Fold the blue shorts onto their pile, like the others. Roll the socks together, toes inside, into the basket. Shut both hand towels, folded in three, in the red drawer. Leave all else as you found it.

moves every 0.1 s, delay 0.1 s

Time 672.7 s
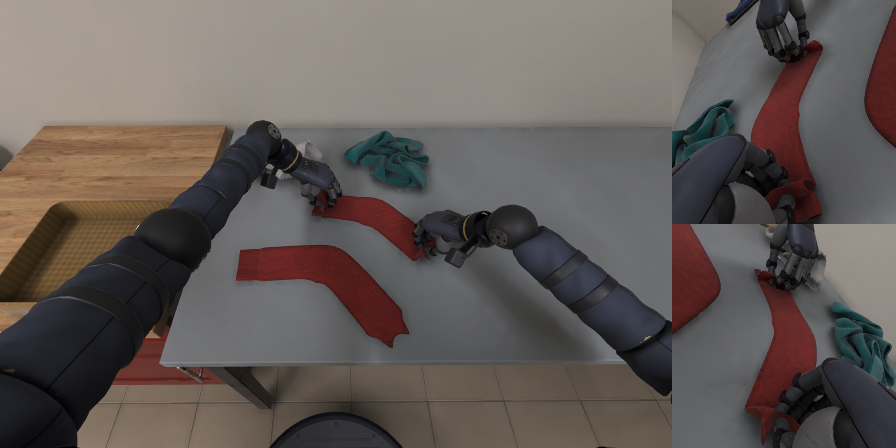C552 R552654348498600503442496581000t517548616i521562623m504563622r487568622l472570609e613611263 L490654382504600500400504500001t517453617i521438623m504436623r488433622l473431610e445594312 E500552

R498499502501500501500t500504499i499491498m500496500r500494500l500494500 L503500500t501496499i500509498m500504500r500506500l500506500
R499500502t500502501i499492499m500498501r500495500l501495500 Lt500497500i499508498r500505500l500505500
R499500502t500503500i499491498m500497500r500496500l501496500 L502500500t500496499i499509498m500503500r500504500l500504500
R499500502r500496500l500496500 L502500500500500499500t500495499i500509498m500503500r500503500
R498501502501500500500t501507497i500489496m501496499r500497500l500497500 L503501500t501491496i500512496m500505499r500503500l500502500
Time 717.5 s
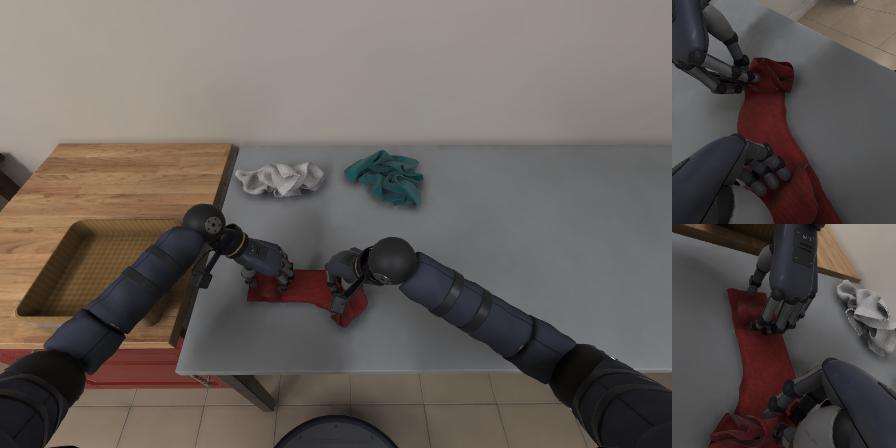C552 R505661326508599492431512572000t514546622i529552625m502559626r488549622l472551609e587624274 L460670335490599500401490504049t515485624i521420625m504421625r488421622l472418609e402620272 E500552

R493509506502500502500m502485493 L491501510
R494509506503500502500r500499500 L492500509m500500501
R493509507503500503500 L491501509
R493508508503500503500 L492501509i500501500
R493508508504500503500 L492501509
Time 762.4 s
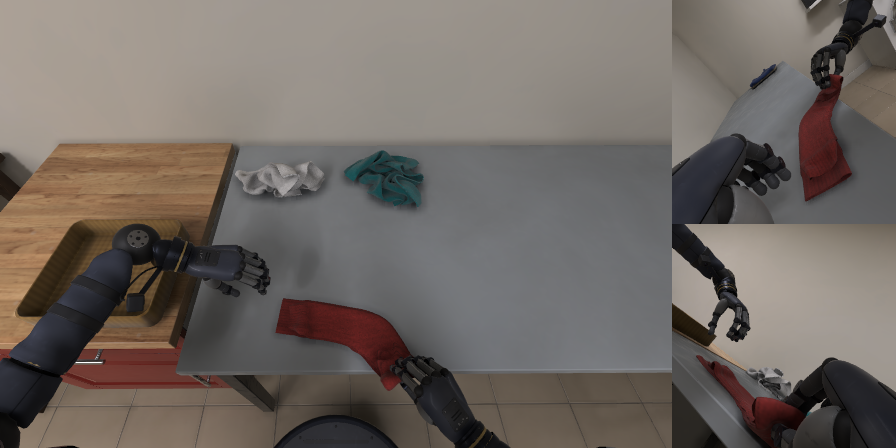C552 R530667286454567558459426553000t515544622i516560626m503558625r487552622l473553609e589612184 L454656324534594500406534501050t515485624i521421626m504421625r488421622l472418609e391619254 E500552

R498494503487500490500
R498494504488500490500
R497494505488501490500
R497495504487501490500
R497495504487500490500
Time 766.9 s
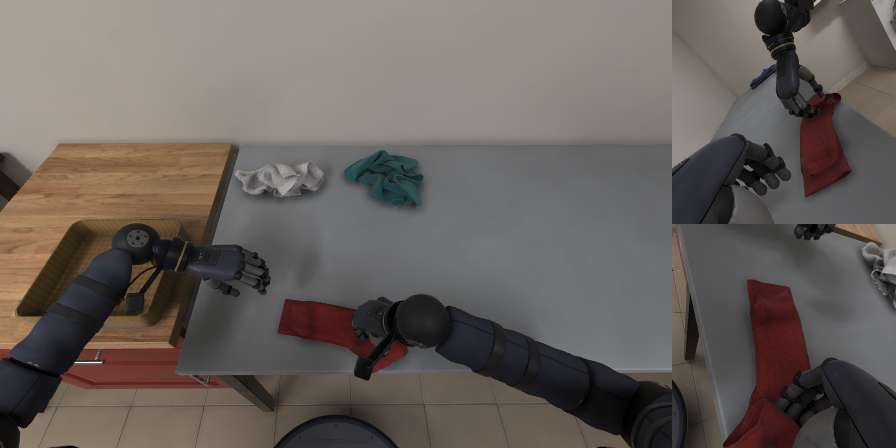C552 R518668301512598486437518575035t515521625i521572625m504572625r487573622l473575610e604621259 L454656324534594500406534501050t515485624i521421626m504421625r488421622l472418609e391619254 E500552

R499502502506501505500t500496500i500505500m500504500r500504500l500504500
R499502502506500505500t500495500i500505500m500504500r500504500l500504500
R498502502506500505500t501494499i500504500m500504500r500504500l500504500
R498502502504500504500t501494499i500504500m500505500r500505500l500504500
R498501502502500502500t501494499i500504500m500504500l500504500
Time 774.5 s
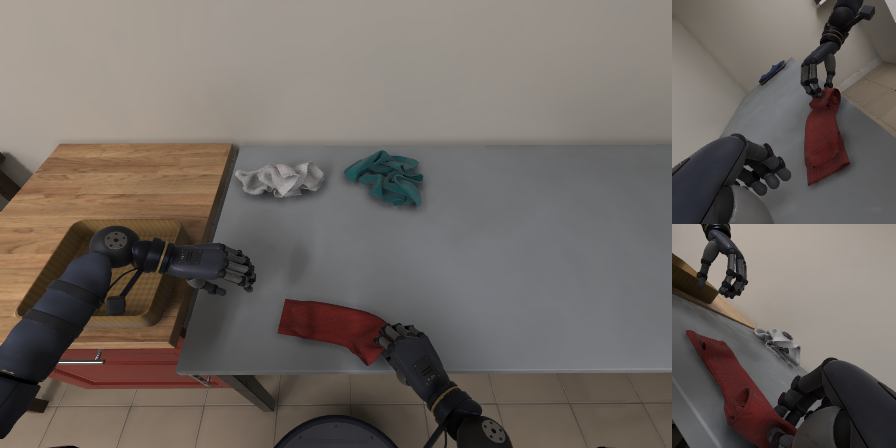C552 R524665298472584546457446573007t516539623i521561625m504561624r487557622l473559609e604616206 L446654324535594502407535495050t515485624i521421626m504421625r488421622l472418609e387616250 E500552

R498497503486497491500e538490566 L485496500500497499500
R497496503487495490500 L485496500500497500500
R496494504488493490500 L485496500500497500500
R495494505488493491500 L485496500500497499500
R494494506488493491500 L485496499500497499500
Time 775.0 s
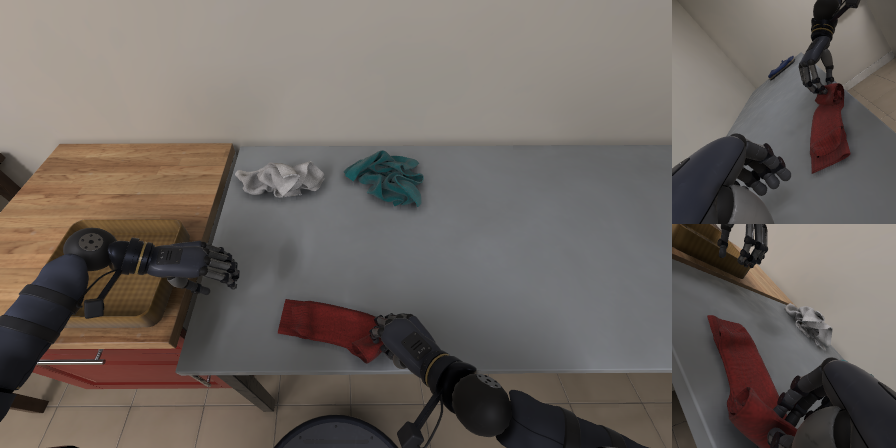C552 R523664299486596522443473578007t516539623i521560625m504561624r487557622l473559609e617613237 L437651325536593505408537489050t515485624i521420626m504421625r488421622l472418609e384614246 E500552

R492494506488492491500 L486496499500497500500
R491494506487492491500 L487496500500497500500
R492495506487493491500 L490498500500498499500
R492497506489493491500 L494499500
R491499506490492490500 L498499500500499500500
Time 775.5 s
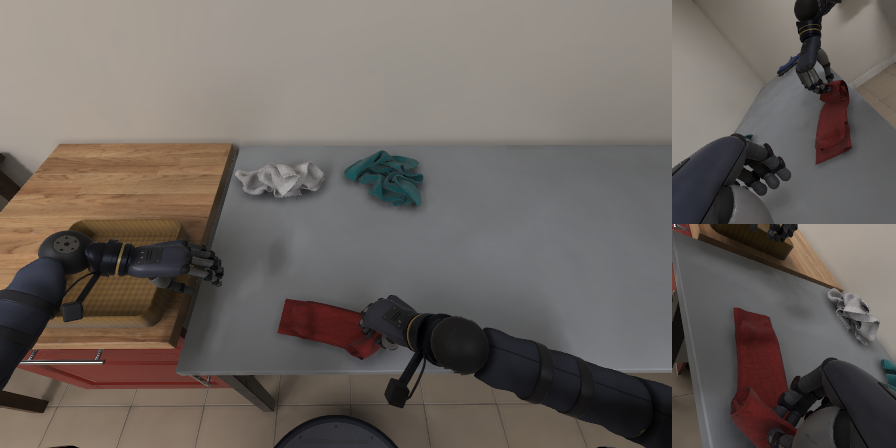C552 R519661302502600499430502571007t516539623i521560625m504561624r487557622l473559609e612615258 L432650324537593506409538485050t515485624i521421626m504421625r488421622l472418609e382612244 E500552

R490499506491492489500
R489499506492491489500
R489500506492491490500
R488500506492491490500
R488500505492491489500
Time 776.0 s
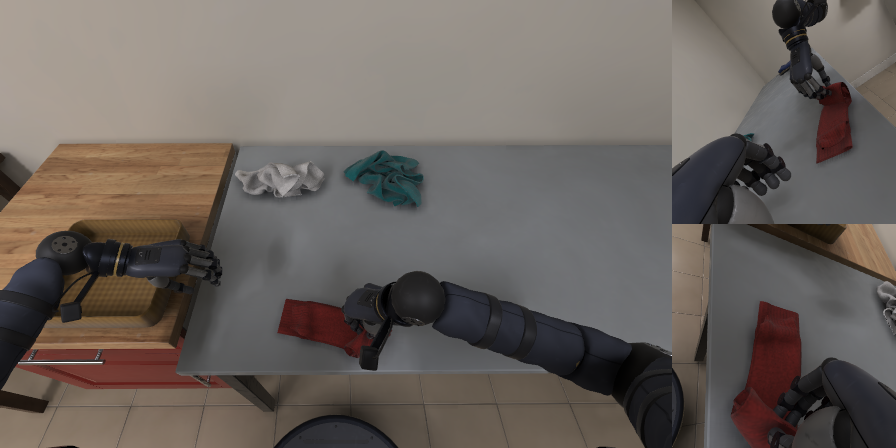C552 R515661304521597486423525558007t516539623i521560625m504561624r487557622l473559609e601617272 L431650324537593507409537484050t515485624i521421626m504421625r488421622l472418609e382612243 E500552

R488500505492491489500
R487500505492491489500e470496529
R487501505493491488500e470492530
R487503505494491488500
R486505504495490488500r500499500
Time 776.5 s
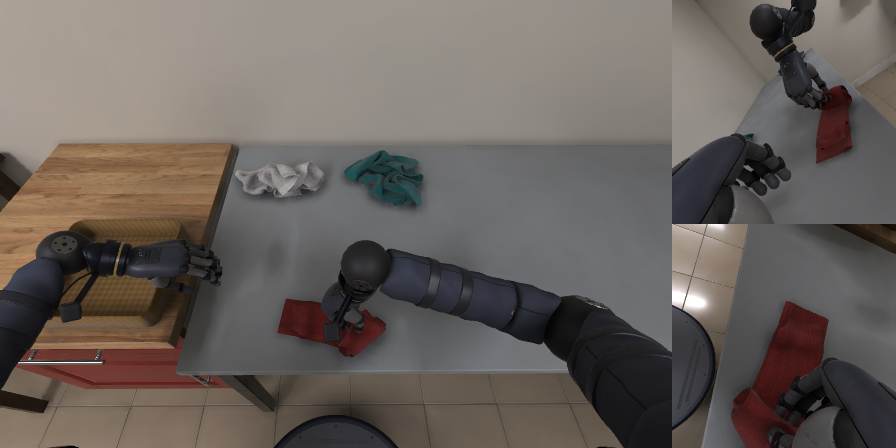C552 R508661307547585478423552537006t516539622i521560625m504561624r487557622l473559609e581614291 L431650324537593507409537484050t515485624i521421626m504421625r488421622l472418609e382612243 E500552

R485507503495490488500
R485508503495491488500
R487508503496491489500
R489507502497492491500
R490506501498494493500
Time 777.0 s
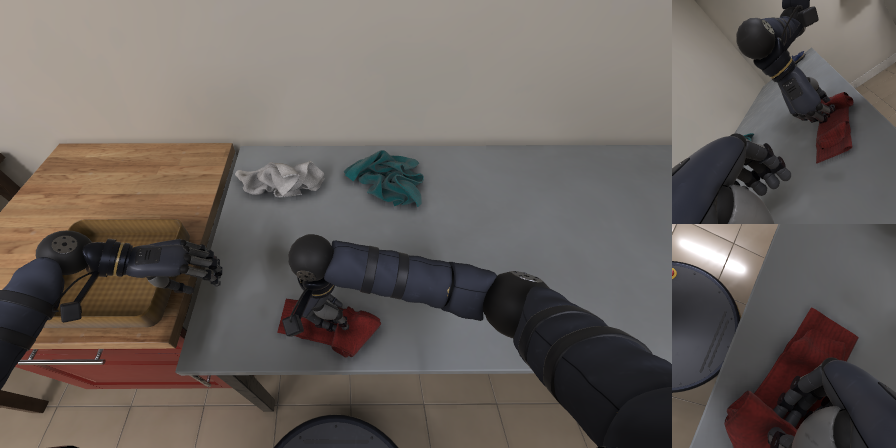C552 R502665309568571482431570519006t516539622i521560625m504561624r487557622l473559609e563613298 L431650324537593507409537484050t515485624i521421626m504421625r488421622l472418609e382612243 E500552

R492505500499495495500
R495503500500497497500
hold
hold
hold
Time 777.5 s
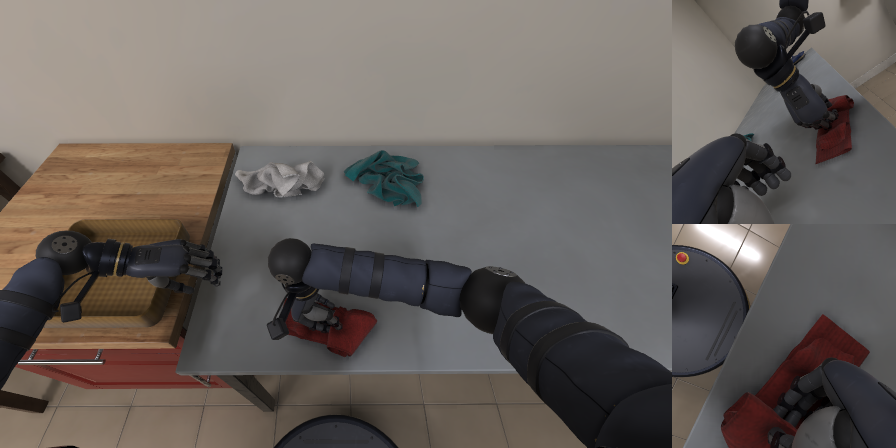C552 R499666309573567484435574515006t516539622i521560625m504561624r487557622l473559609e557612299 L431650324537593507409537484050t515485624i521420626m504421625r488421622l472418609e382612243 E500552

R500500500500500501500
R499499500501500508500t500506498i500495499r500501500
R499497500503500514500t500499500i500499499m500501500r500505500l499504500
R499497500504500516500t499490502i500505501m500505501r501509500l500508500
R499498500503500516500t499490502l500508500
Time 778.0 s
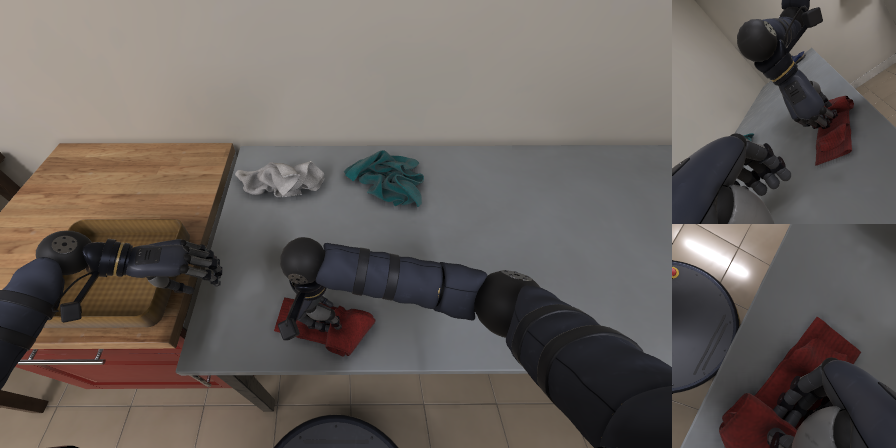C552 R498666309560579487423561517011t516536623i521561625m504562625r487561622l472563609e565614297 L431650324537593507409538484050t515485624i521421626m504421625r488421622l472418609e382612243 E500552

R498498500503500515500t499486502i500509501m500507501r500508500l500509500
R498499500503500513500t500494500i500503500m500503500r500503500l500504500
R498500501503500513500t500494500i500506500m500505500r500506500l500506500
R498500501503500514500t500499500i500501500m500502500r500502500l500502500
R498501500503500513500t500495500i500505500m500506500r500506500l500506500
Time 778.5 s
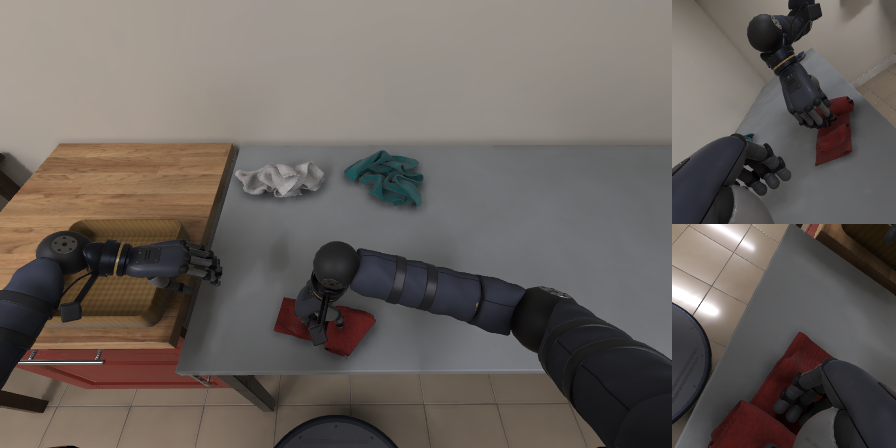C552 R496666310537593493409537520032t515524625i521570626m504570625r488570622l472572609e577616291 L431650324537593507409538484050t515485624i521421626m504421625r488421622l472418609e382612243 E500552

R499501500502500512500t500497500i500502500m500503500r500503500l500503500
R499501500502500511500t500494500i500506500m500506500r500506499l500506500
R498502500502500510500t500497500i500503500m500502500r500502499l500502500
R497502500502500509500t500494500i500506500m500505500r500506500l500505500
R498501501501500507500t500498500i500502500m501502500r500502500l500502500
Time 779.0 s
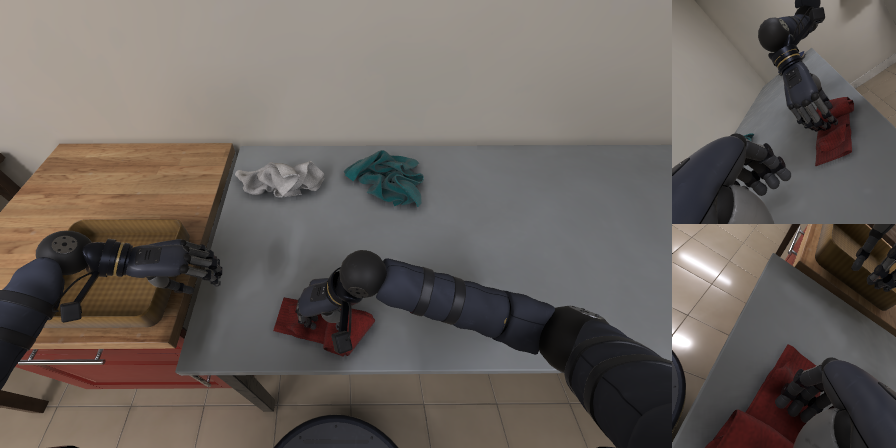C552 R494667310517598497404517521044t515517625i521576626m503576625r488577621l472578609e585618285 L431650324537593507409538484050t515485624i521421626m504421625r488421622l472418609e382612244 E500552

R498501501501500507500t501494500i500506500m501506500r500506500l500505500
R498502500502500506500t501496500i500503500m500503500r500502500l500503500
R498501500501500504500t501492500i500506500m500506500r500506500l500505500
R497500501500500503500t500493500l500504500
hold
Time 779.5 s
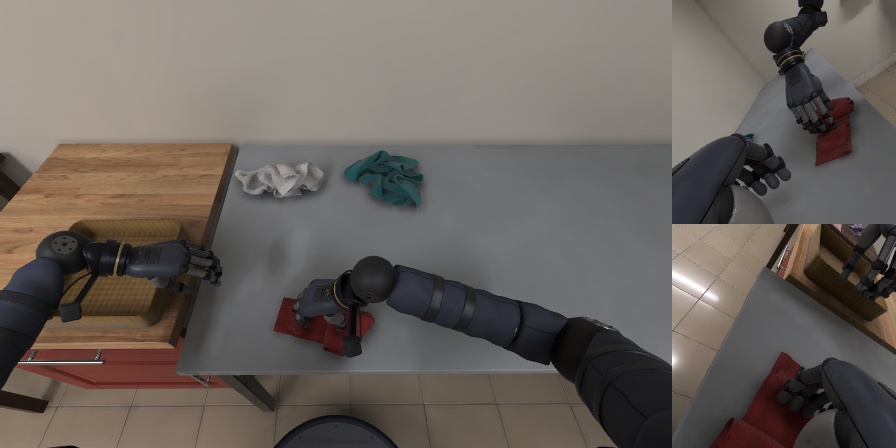C552 R492667311508600498403508521060t515508625i521583626m504584625r488584622l472586609e587619282 L431650324537593507409537484050t515485624i521421626m504421625r488421622l472418609e382612244 E500552

Rt500497499
R501496499501500502500t500499499
R501490499501500504500
R502485500501500506500t500501500
R502482500502500509500t500502501
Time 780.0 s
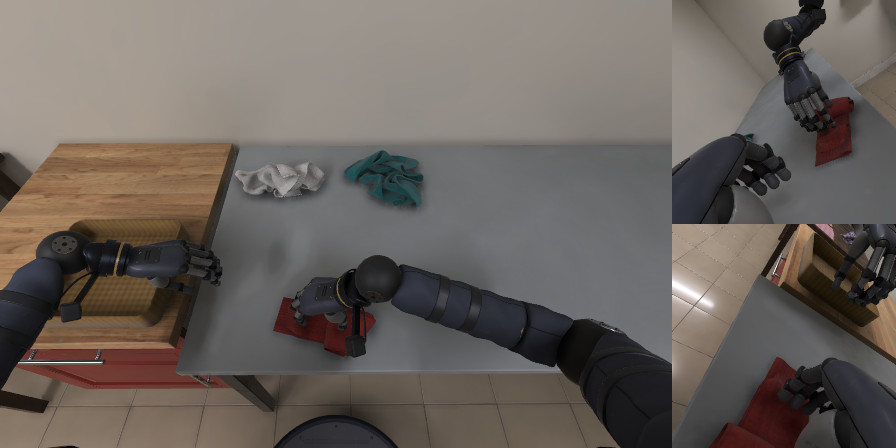C552 R493663311502600500402502521063t515506624i521584626m504584625r488585621l472587609e590618281 L431650324537593507409537484050t515485624i521421626m504421625r488421622l472418609e382612244 E500552

R502485499502500510500t500503501
R503489499502501509500
R506493499502502508500
R509495498502502508500
R514496497502502508500
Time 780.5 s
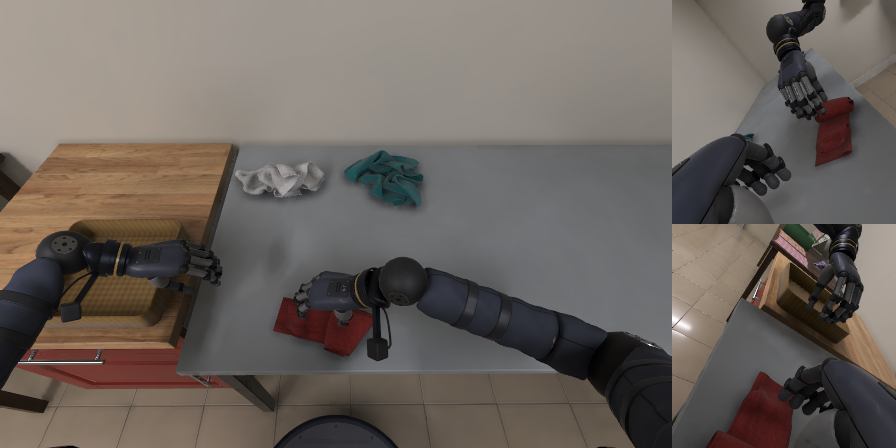C552 R495657310485599504404484523061t515509625i521584626m504584625r488585621l472587609e599617274 L431650324537593507409538484050t515485624i521421626m504421625r488421622l472418609e382612243 E500552

R519497495502502508500
R523498495502503508500
R524499494502503507500
R520499495501502505500
R514500497501501504500
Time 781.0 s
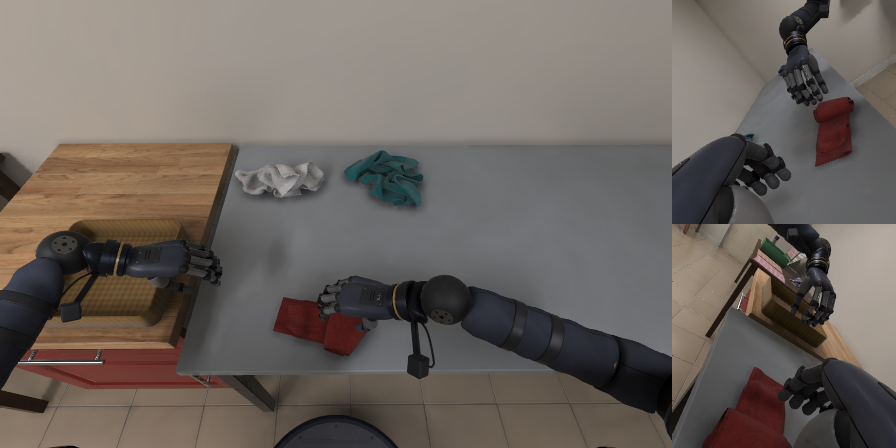C552 R505656308472596509408471527061t515509625i521584626m504585625r488585621l472587609e612611264 L431650324537593507409538484050t515485624i521421626m504421625r488421622l472418609e382612244 E500552

R507500499
R502500500
hold
hold
R502502500500499500500t500499500i500501500m500501500r500501500l500502500
R505504501500498500500t500496500i500504500m500504500r500504500l500503500
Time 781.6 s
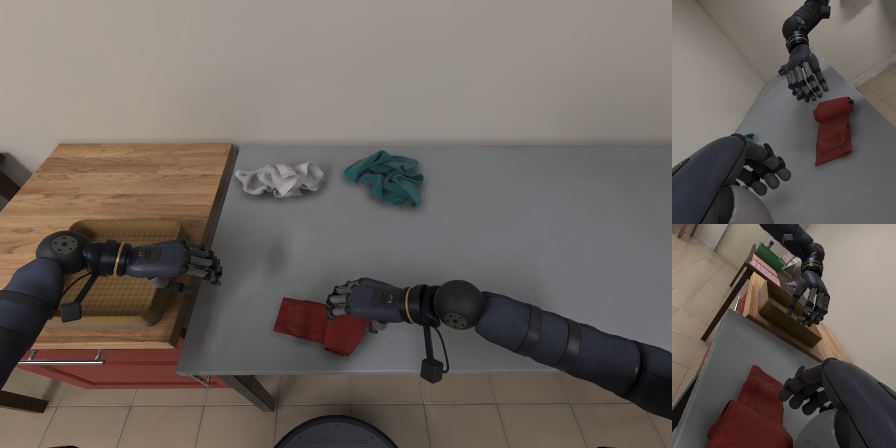C552 R507656307470595509409469527061t515509625i521584626m504585625r488585621l472587609e615609263 L431650324537593507409538484050t515485624i521421626m504421625r488421622l472418609e382612244 E500552

R508506502499497499500
R508509502499496499500t500495500i500505500m500505500r500505500l501503499
R506510502500497499500m500503500r500503500l500503499
R504510501500497499500
R502510500
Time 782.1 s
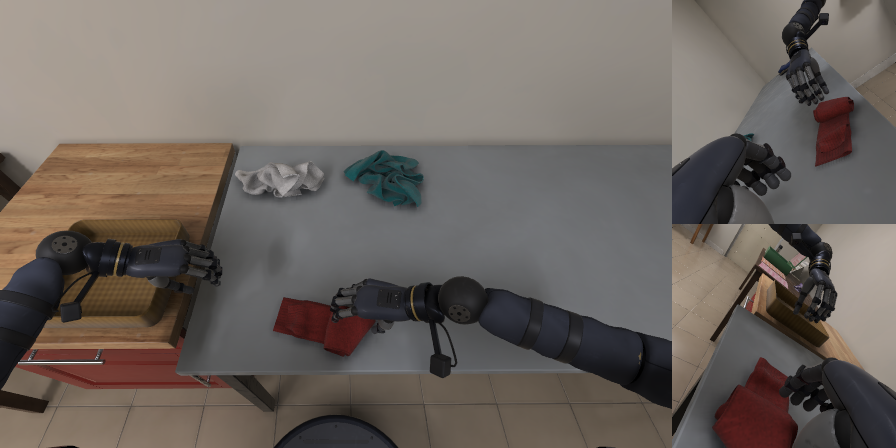C552 R511661308471596507407470521072t515503625i521590626m504590625r487591622l472591608e616607265 L431650324537593507409537484050t515485624i521420626m504421625r488421622l472418609e382612243 E500552

R501512500
R500513500
R500512500
R500509500
R500507500
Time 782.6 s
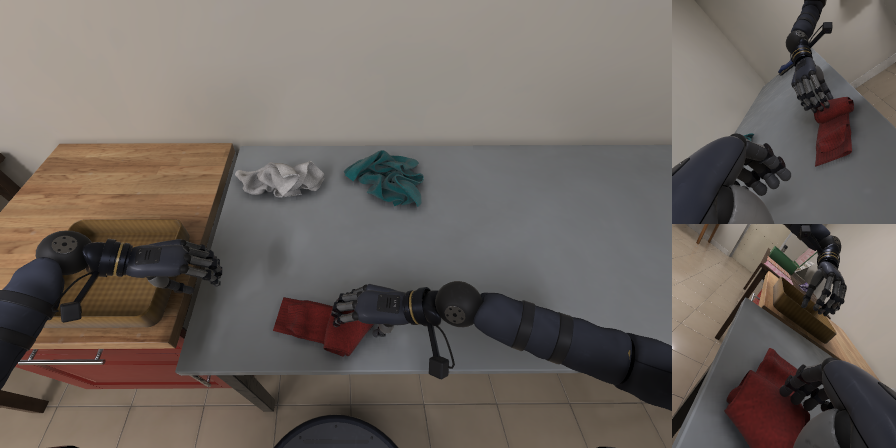C552 R511667308471596507407471520073t515503625i521591626m504590625r487591621l472593608e615608265 L431650324537593507409537484050t515485624i521421626m504421625r488421622l472418609e382612243 E500552

R500504499
hold
R500500500
hold
Rt500501500m500498500r500498500l500498501
R499500500i500501500m500499500r500495500l500496501
R498500500500500501500t500506500i500498500m500498500
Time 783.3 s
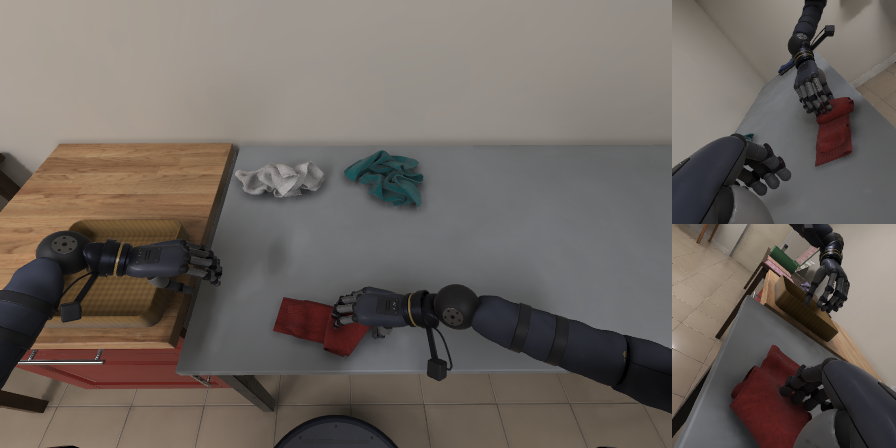C552 R511668308471596507407471520072t515503625i521591626m504590625r487589621l472590609e614609265 L431650324537593507409537484050t515485624i521421626m504421625r488421622l472418609e382612243 E500552

R498500500500500502500t500503500m500496500l500497500
R498500500500500502500t500503500i500495500m500495500r500496500l500497500
R498500501501500502500t500503500i500497500m500495500r500497500e501498503
R498501501501500502500i500495500m500495500r500495500l500496500
R499500501501500502500t500503500i500497500m500495500r500497500
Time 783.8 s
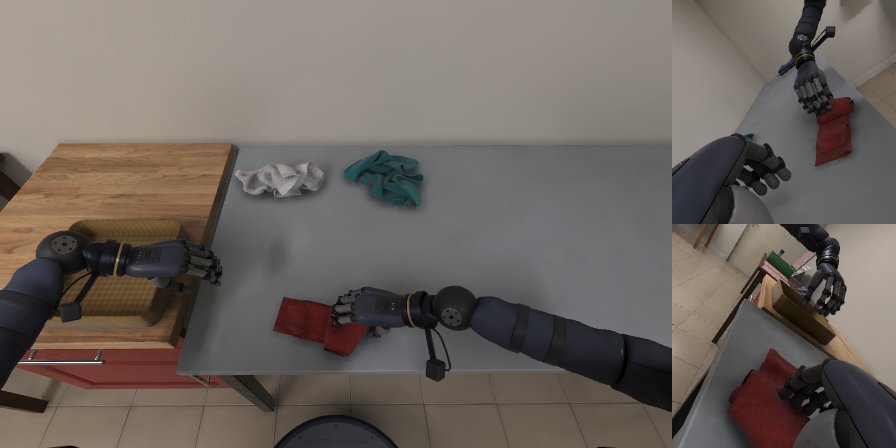C552 R510668309468594507408467520061t515509625i521586626m504584625r487583622l472585609e614608266 L431650324537593507409537484050t515485624i521421626m504421625r488421622l472418609e382612244 E500552

R498500500500500503500t500503500i500495500m500495500r500495500l500495500
R498500500500500503500t500503500m500496500
R498500500501500503500t500503500i500496500m500495500r500495500l500495500
R498500500501500504500t500504500i500495500m500496500
R498500500501500504500t500506500i500495500m500495500r500496500l500496500
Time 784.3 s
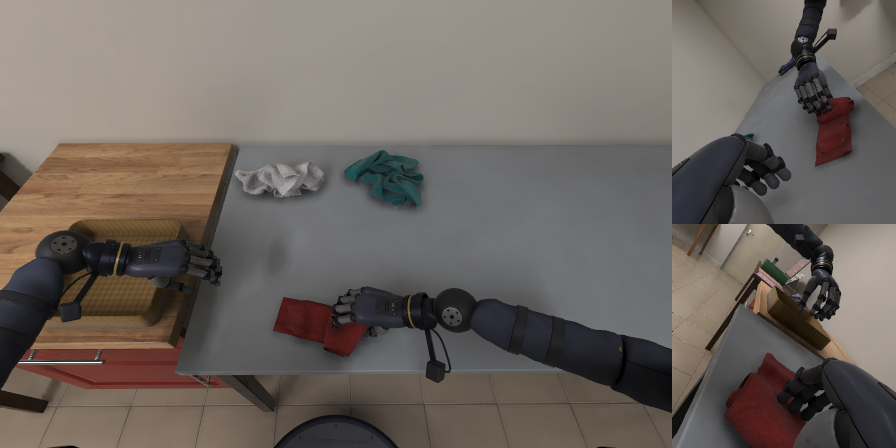C552 R508668309462592508410461520050t515513625i521579626m504577626r488576622l472578609e614609265 L431650324537593507409537484050t515485624i521421626m504421625r488421622l472418609e382612243 E500552

R498501501501500504500t500504500i500494500r500497500
R498501500501500504500t500505500i500493500m500495500r500495500l500496500
R498500500501500505500t500505500
R499500501501500506500t500505500i500494500m500495500r500495500l500495500
R499501500501500506500t500506500r500497500
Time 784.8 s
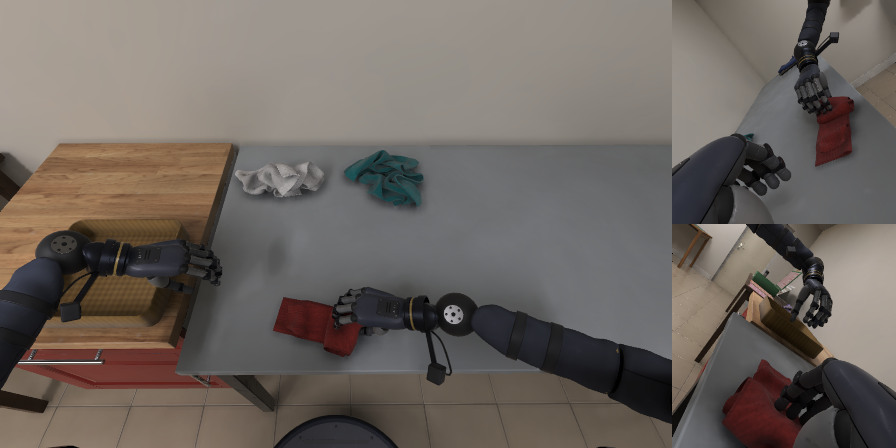C552 R507668309454588510414453519035t515520625i521571626m504570626r488570622l472572609e613612261 L431650324537593507409537484050t515485624i521420626m504421625r488421622l472418609e382612243 E500552

R498501500502500506500t500506500i500495500m500495500r500496500l500495500
R498501500502500507500t500506499i500496499
R498501500502500509500i500496499m500498499r500493500l501493500e491514483
R499501500502500510500t500510498i500493499m500497499r500493500l501493500
R499501501502500510500t501514497i500491498m500496499
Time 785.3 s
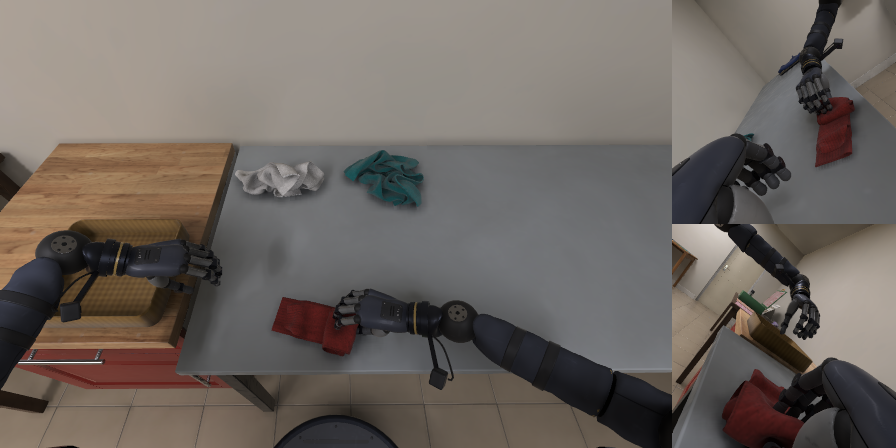C552 R506668309441580513422440517023t515527624i521565625m504566625r488562622l473564609e609619252 L431650324537593507409538484050t515485624i521421626m504421625r488421622l472418609e382612244 E500552

R499502500503500512500t501513497m500496499l500498500
R499502500503500514500t501511497i499492498m500496499r500498500l500498500
R500502500502500510500t501510497m500496499r500498500
Rm500496499r500498500l500498500
Rt501510497i500492498m500496499r500498500
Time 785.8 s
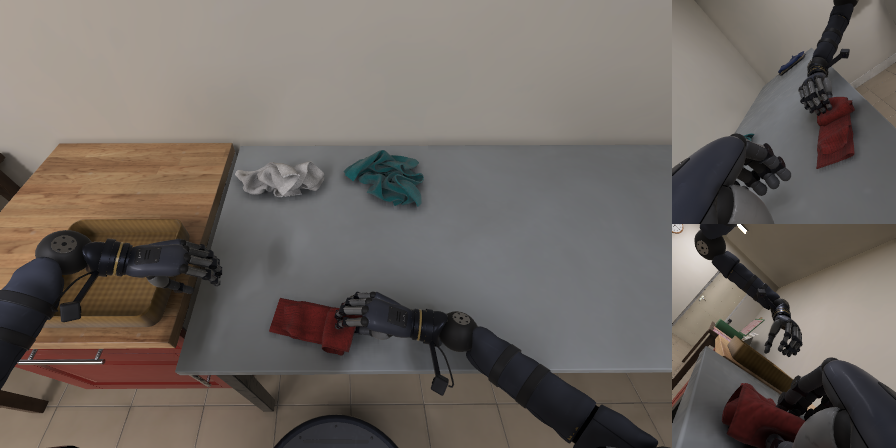C552 R505668310428567516434426514014t515533623i521562625m504563625r487559622l473560609e601626244 L431649324537593507409538484050t515485624i521421626m504421625r488421622l472418609e382612244 E500552

Rr500498500l500499500
R500499500m500496499l500499500
Rt501511497i499492497r500498500
Rl500499500
Rm500496499
Ri500492498
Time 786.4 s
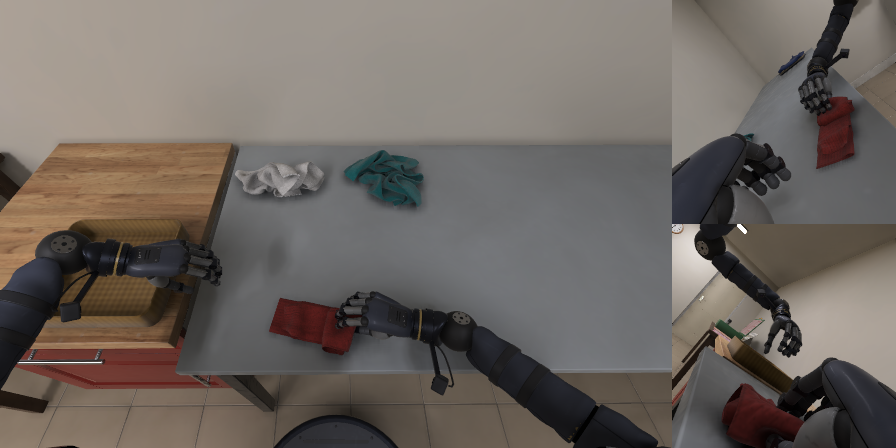C552 R505668310428568516434426514013t515533623i521561626m504562625r487557622l472557609e601626244 L431649324537593507409537484050t515485624i521421626m504421625r488421622l472418609e382612244 E500552

hold
Ri500491498r500498499l500499500
Rt501512496m500496498
Rt501512497m500495498
R499499500500500498500
R499497500499500494500r500498500
R498495500498500491500t502513496i499491497l500499500
R498495500497501489500i499490497m501495499r500498500
R497494501497501487500
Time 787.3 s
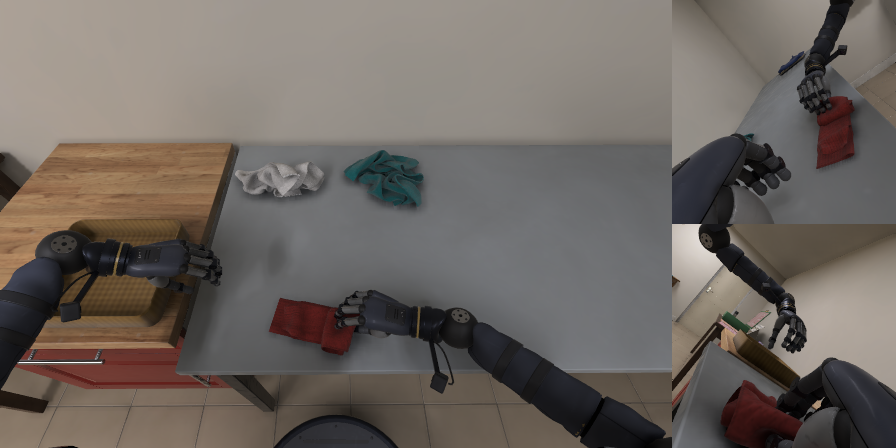C552 R505667310435575514427434516012t515533624i521560626m504561625r487555622l472557609e607621249 L431649324537593507409537484050t515485624i521421626m504421625r488421622l472418609e382612244 E500552

R496493501497500486500
R497493501497500487500t501514496r500498499l500499500e516467545
R498495500497501489500e511468543
R498495500497501490500m500496498e505474534
R496494499497500489500i500491497m500495498e498488521
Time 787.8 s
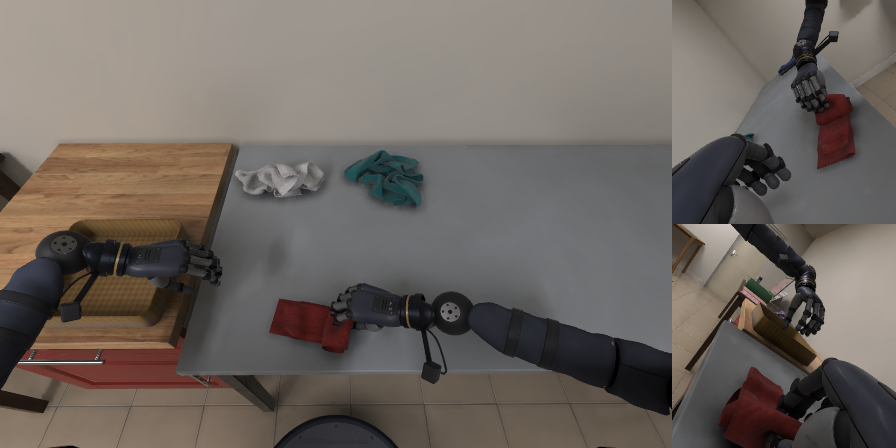C552 R504665310455589511414454520011t515533624i521559626m504560625r487554622l472555609e614606270 L431650324537593507409537484050t515485624i521421626m504421625r488421622l472418609e382612243 E500552

R495494500496500486500r501498500l500499500
R494495501496500485500
R494494502497501484500t501515496
R493494503497501484500i499491497
R492495503496500485500
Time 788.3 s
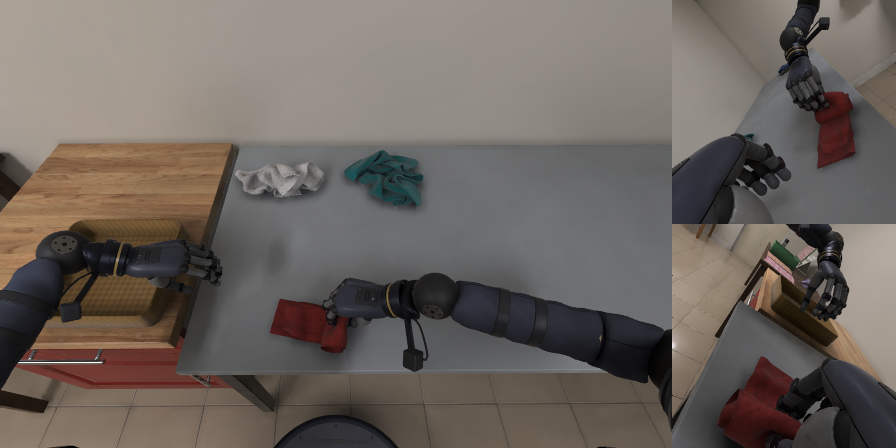C552 R502662310481598505405480522011t515533624i521558626m504559625r488553622l472554609e607609277 L431650324537593507409537484050t515485624i521421626m504421625r488421622l472418609e382612244 E500552

R492496502496500485500i499490497
R492497502497500485500i500490497m500495499r500498499l500499500
R491498501497500485500t502516495
R491498502496500484500
R490498502496500484500i499490497m500495498r500498500l500499500
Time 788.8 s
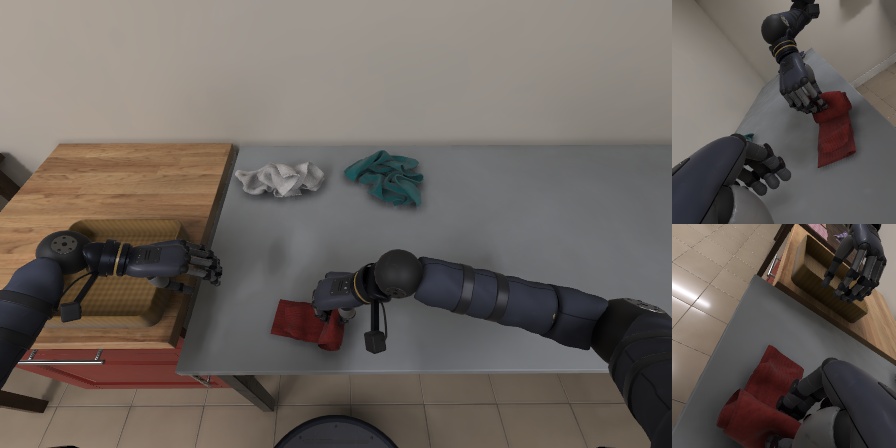C552 R498660311509600498403509523010t515533625i521557626m504558626r487553622l472553609e593610289 L431650324537593507409537484050t515485624i521421626m504421625r488421622l472418609e382612244 E500552

R490499502497500485500
R489500502497500485500
R488499503496500485500t502517495
R488500503496500485500
R488501502497500485500e463488519
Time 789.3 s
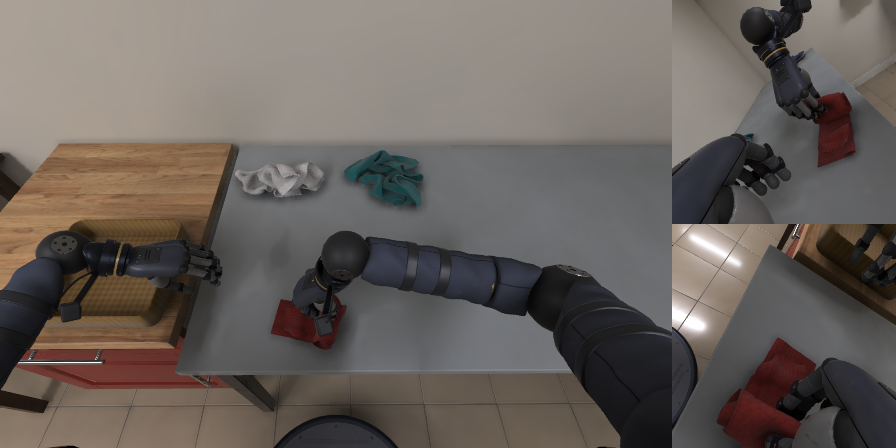C552 R493660312538592491410539521009t515534625i521557626m504557625r487552622l472553609e573608300 L431650324537593507409537484050t515485624i521420626m504421625r488421622l472418609e382612244 E500552

R487503502497500485500i500490496m501495498r500498500l500499500e462487517
R487505504497501485500
R487508503496501485500
R487508503496501486500i499490497
R488508502497501489500
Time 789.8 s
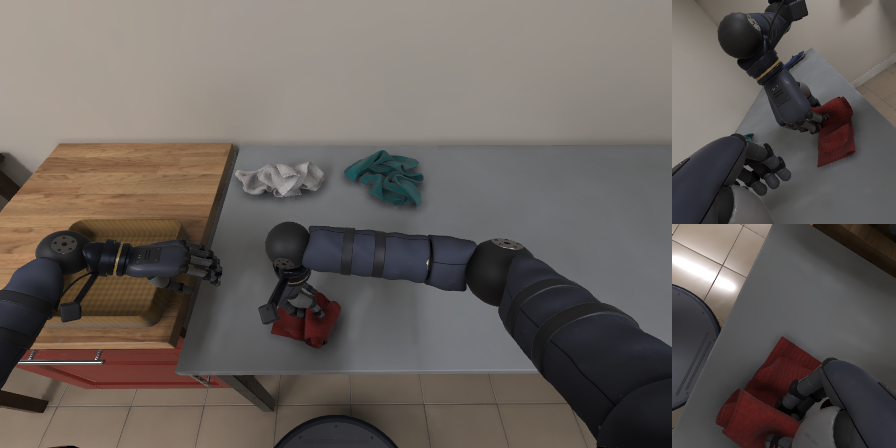C552 R487662314562577484426564519008t515533625i522556626m505557625r487551622l472552609e551603305 L431650324537593507409537484050t515485624i521421626m504421625r488421622l472418609e382612243 E500552

R490507502499500492500
R493506502499500494500m500495498
R495505501499500496500
R497503500t501518494
hold
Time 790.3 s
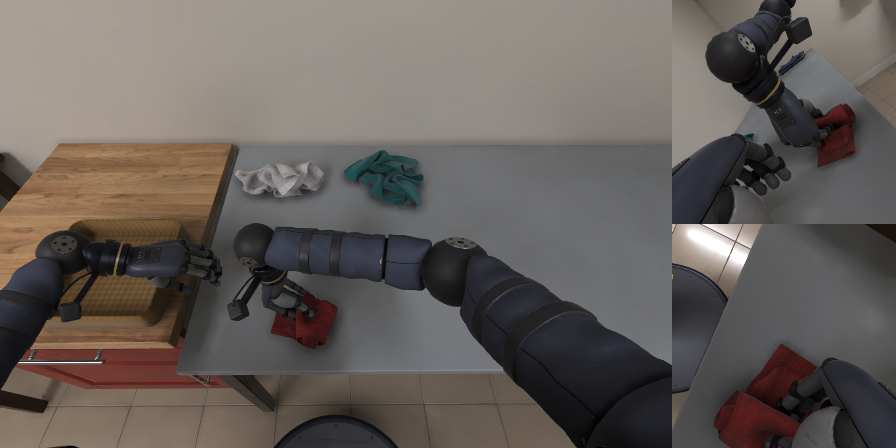C552 R483665315572567481435574517008t515533625i522556626m504557625r487551622l472552609e541602304 L431650324537593507409537484050t515485624i521421626m504421625r488421622l472418609e382612243 E500552

hold
R499498500502500507500
R497496501504500514500t501514496i499492497m500496499r500501499l500502500
R497497501505500517500t500503498i499503499m500504500r500510500l499508501
R497498501504500517500t500501499m500503500l500509500
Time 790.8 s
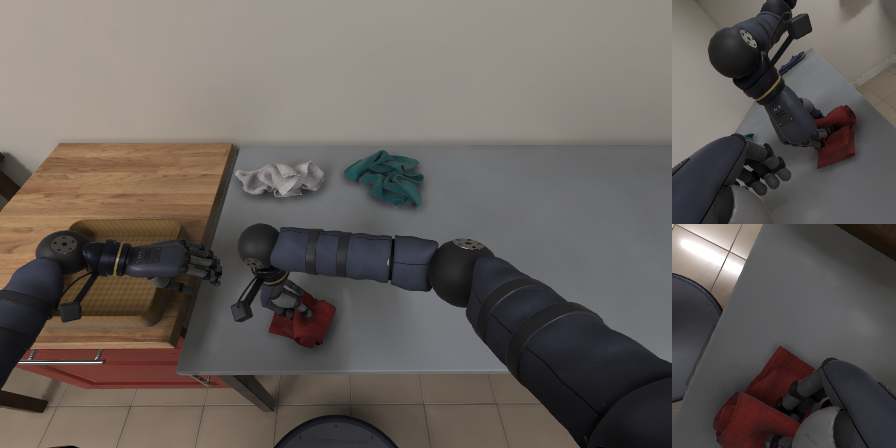C552 R482665315562577485425564519009t515533625i521556626m504557626r487552622l472553609e550604305 L431650324537593507409538484050t515485624i521421626m504421625r488421622l472418609e382612243 E500552

R496498501503500515500t500491499i500512499m500511499r501512499l501516500
R496499501503500514500t500496500i500505499m500504499r500505499l501507500
R496500501503500513500t500489500i500511500m500510500r500509500l500509500
R496500501503500512500t500496500i500504500m500503500r500506500
R496500501503500511500t500490500i500509500m500509500r500511500l500511500
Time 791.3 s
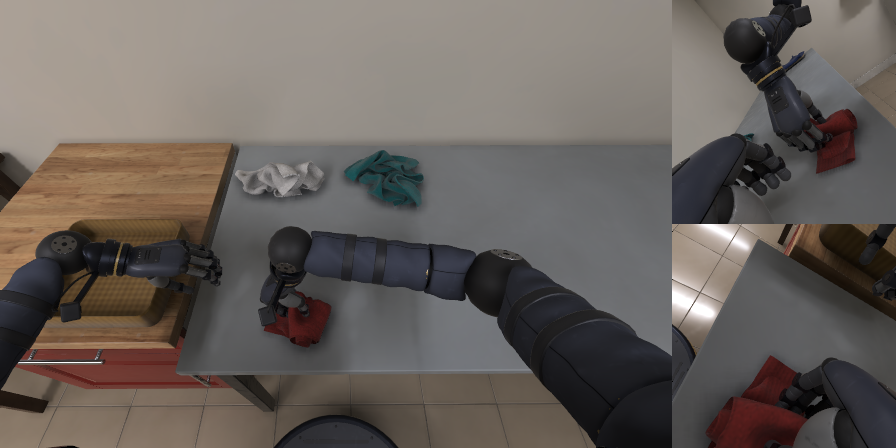C552 R479665316538592490411540523030t515525624i521569625m504569625r487567622l472569610e561608302 L431650324537593507409538484050t515485624i521421626m504421625r488421622l472418609e382612243 E500552

R497501501503500510500t500497500i500502500m500503500r500505500l500505500
R496501500502500509500t500492500i500507500m500508500r500509500l500509500
R496501500502500508500t500497500i500503500m500503500r500504500l500504500
R496501501502500507500t501493500i500507500m500507500r500507500l500507499
R496501501502500507500t501497500i500503500m500503500r500503500l501503499
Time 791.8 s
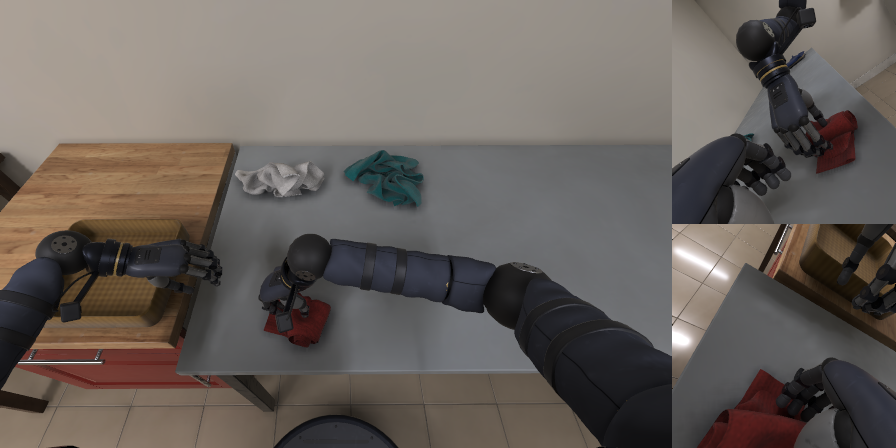C552 R476665317522598495406522524046t514516624i521577625m504577625r487578622l472580610e567611298 L431650324537593507409538484050t515485624i521421626m504421625r488421622l472418609e382612243 E500552

R496501501501500506500t500493500i500507500m500507500r500506500l501504500e505501498
R496501501501500505500t500496500i500503500m500503500r500503500l500503500
R495501502501500504500t500492500i500506500m500506500r500506500l500504501
R495501501t501493500
Rt501494500
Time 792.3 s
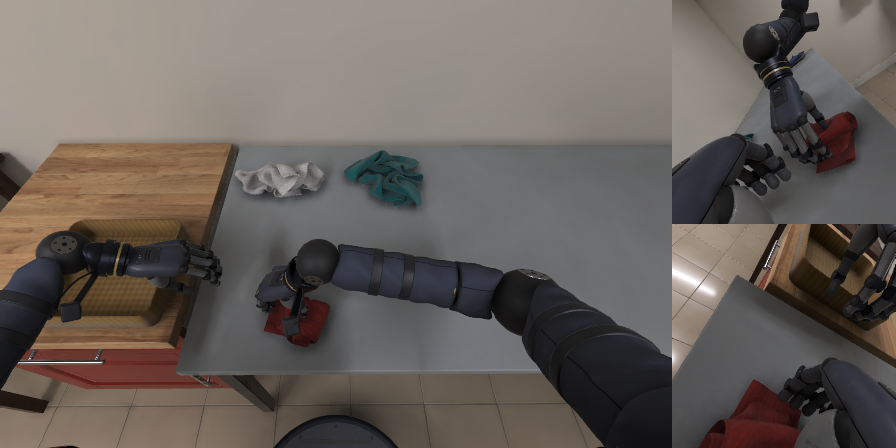C552 R473666317512599497404513525063t515507624i521585625m504585625r487586622l472588610e568612297 L431650324537593507409537484050t515485624i521421626m504421625r488421622l472418609e382612243 E500552

R500499500500500501500l500502499
R501496500501500503500i500501500
R501491499501500505500t500501500
R502486499502500507500
R502483499503500510500t500503500
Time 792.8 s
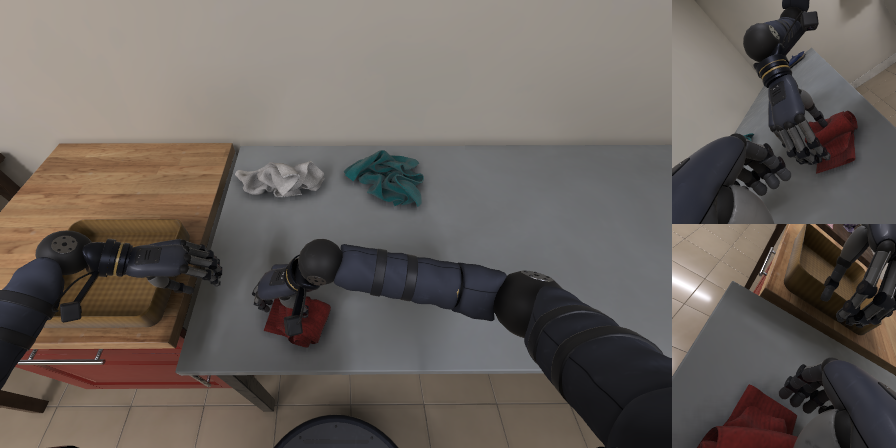C552 R472663317507600498403507525069t515503624i521587625m504587625r487587622l473587610e572612296 L431650324537593507409537484050t515485624i521421626m504421625r488421622l472418609e382612243 E500552

R502485500503500511500t500503500
R502488500502500510500t500501500i500501500m500501500r500502500l499504499
R503492499502501508500
R505495498501501506500i500502500m500502500r500502500l500504499
R509497498501501505500
